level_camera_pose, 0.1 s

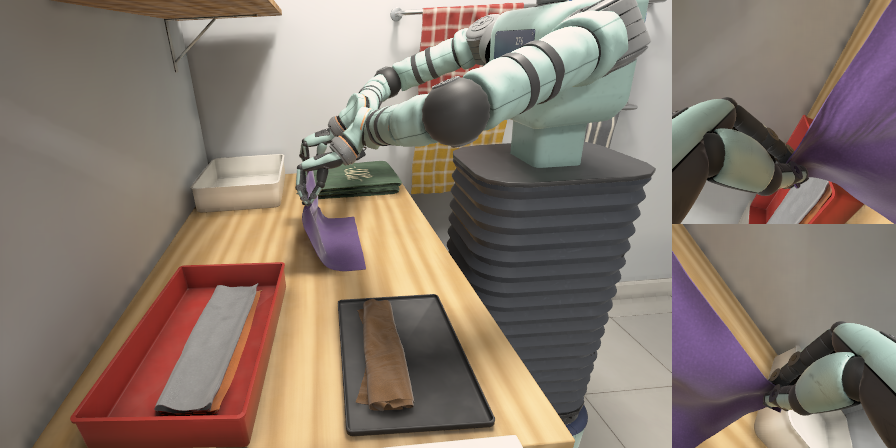R -87 306 1024, -28 94 17, -96 -28 -7, 0, tips 11 35 105, 18 41 105, 3 40 105. L -78 307 775, -26 91 -32, 96 27 0, 0, tips 14 -33 105, 16 -42 106, 3 -35 104. Base. Camera 1258, -2 43 90, 100 5 0
R478577506472594517404472493000t500500500i500500500m500500500 L480577444474591468596527500000t500500500i500500500m500500500 B500500500

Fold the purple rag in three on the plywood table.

R474580506468593517405469493000t504522491i498485493m501495497 L476581444471591470595530499000t501479491i500514493m501504497
